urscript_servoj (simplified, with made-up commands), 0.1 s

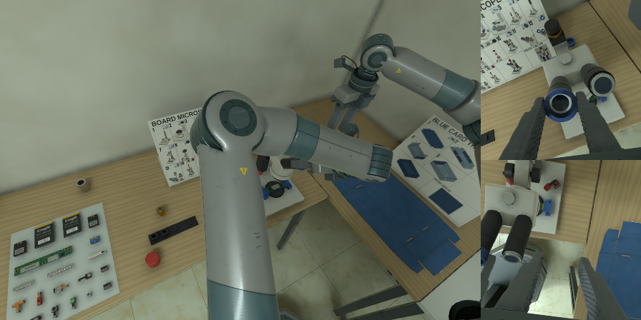R joints 107 37 -87 88 -77 103 -137, 636 -226 400, 0 0 -100, 19 -98 0, 50. L joints 116 -1 -104 111 74 -89 107, 574 -90 339, 64 11 -76, -2 -99 -17, 43. Torso joints 751. Base. Camera 191 273 909, 59 -24 -77, -28 -96 8
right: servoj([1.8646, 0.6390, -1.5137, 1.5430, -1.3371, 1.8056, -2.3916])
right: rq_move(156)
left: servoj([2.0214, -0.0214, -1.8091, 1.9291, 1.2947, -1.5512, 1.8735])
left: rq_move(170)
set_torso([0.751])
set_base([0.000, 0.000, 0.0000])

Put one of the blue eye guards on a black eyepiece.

right: servoj([1.8671, 0.6395, -1.5128, 1.5454, -1.3356, 1.8074, -2.3892])
left: servoj([2.0274, -0.0188, -1.8007, 1.9363, 1.3050, -1.5570, 1.8758])
left: rq_move(190)
set_base([0.000, 0.000, 0.0002])
